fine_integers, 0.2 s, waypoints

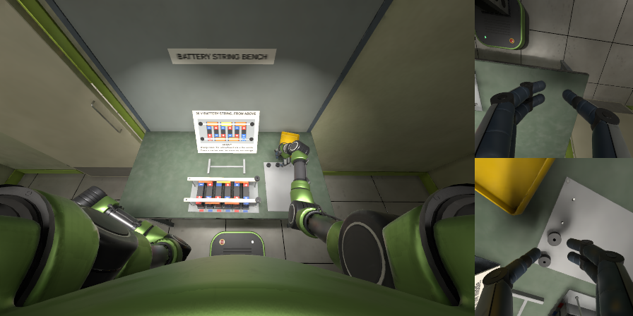R 595 -275 942, 0 1 -100, -88 -48 0, 40, tips 0 -29 145, 12 28 146, -12 28 146. L 250 586 1052, 0 -1 -100, -3 100 -1, 26, tips 0 22 145, 12 -21 147, -12 -21 147. Base. Head 0 60. Camera 102 0 1834, 50 0 -87, 0 -100 0
59491,-27505,94178,-27000,15946,138,3982,0,-2878,14529,1151,2803,14650,-1152,2826,14628,25007,58563,105170,-542,31397,-97,2578,0,2192,14525,1151,-2091,14675,-1152,-2102,14692,0,0,0,-14,10478

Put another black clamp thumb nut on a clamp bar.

59589,-27499,92610,-27058,15973,-6,3994,0,-2889,14527,1152,2844,14645,-1151,2837,14623,24895,58579,105183,-544,31390,-102,2580,0,2140,14598,1152,-2073,14675,-1152,-2058,14686,12,23,5,-17,10464
